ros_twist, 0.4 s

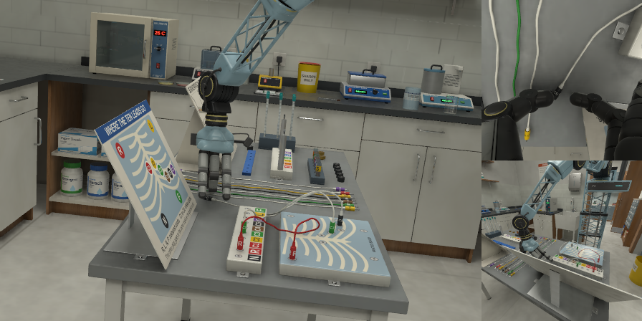R 734 -401 829, 0 12 -99, 5 99 12, 24, tips 0 -25 158, 30 123 158, 0 23 160, -30 125 157. Camera 908 1138 1298, -15 -96 -24, -99 13 9

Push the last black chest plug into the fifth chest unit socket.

twist: {linear: {x: 0.001, y: 0.001, z: -0.046}, angular: {x: 0.00, y: 0.00, z: 0.00}}
gripper: {position: 0.024}
thumb: {thumb_x: 0.000, thumb_y: 0.000, thumb_z: 0.000}
index: {index_x: 0.000, index_y: 0.000, index_z: 0.000}
middle: {middle_x: 0.000, middle_y: 0.000, middle_z: 0.000}
ring: {ring_x: 0.000, ring_y: 0.000, ring_z: 0.000}
